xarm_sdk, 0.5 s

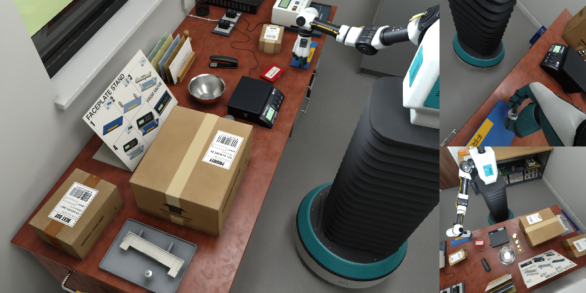R 426 -497 48, 0 -34 -94, 0 94 -34, 20, tips 15 27 124, 24 60 125, 7 64 125, -10 40 60, -21 40 54. Base. Camera 399 1061 1284, 17 -59 -79, -96 -28 -1
arm.set_servo_cartesian([426.2, -497.3, 48.2, -160.3, -0.2, -180.0])
arm.set_gripper_position(174)
arm.move_thumb(14.9, 27.4, 124.2)
arm.move_index(24.0, 60.3, 124.9)
arm.move_middle(6.7, 63.8, 125.3)
arm.move_ring(-9.9, 39.9, 59.7)
arm.move_little(-21.3, 39.6, 54.0)
base.move(0.0, 0.0, 0.0)

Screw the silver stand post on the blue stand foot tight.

arm.set_servo_cartesian([429.3, -500.3, 47.5, -160.1, 0.0, -244.0])
arm.set_gripper_position(40)
arm.move_thumb(17.9, 53.4, 115.2)
arm.move_index(22.0, 49.4, 120.9)
arm.move_middle(5.9, 48.8, 118.3)
arm.move_ring(-9.9, 41.6, 56.2)
arm.move_little(-21.4, 40.8, 51.3)
base.move(0.0, -0.1, 0.0)
